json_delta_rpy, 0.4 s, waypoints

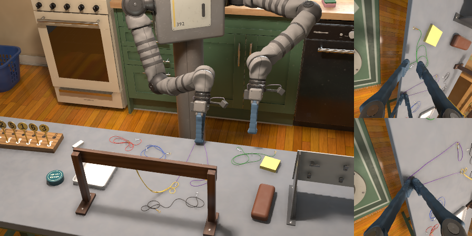R 573 -78 834, 44 -19 -88, 80 -36 48, 0. L 636 121 897, 42 -19 -88, 81 -37 47, 20. Camera 1907 -356 1965, -79 12 -60, 18 98 -5

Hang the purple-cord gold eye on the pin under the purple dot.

{"right": {"position": {"x": -3.0, "y": 1.9, "z": -0.9}, "rotation": {"roll": 0.0, "pitch": 0.3, "yaw": -0.1}}, "left": {"position": {"x": 0.1, "y": 0.0, "z": 0.0}}}
